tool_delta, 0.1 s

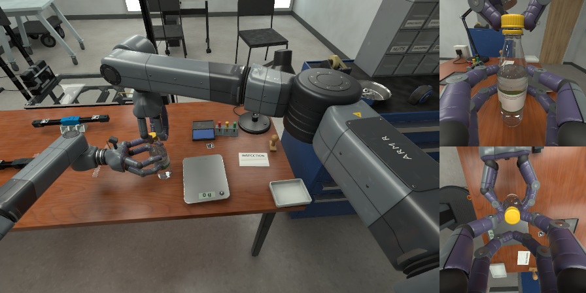R -206 479 515, 0 100 0, -3 0 100, 24, tips 22 -22 175, 22 21 175, -22 6 174, -22 -6 174. L -226 580 512, 99 9 12, 12 0 -99, 47, tips 22 32 175, 22 -34 175, -22 -35 175, -22 35 175. Camera 696, 0 72 69, 100 0 0

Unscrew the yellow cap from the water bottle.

R502509499500501455485t500530485i502458477m500463474r500538474 L496501500500500500485t500471489i500542483m500543484r500458484
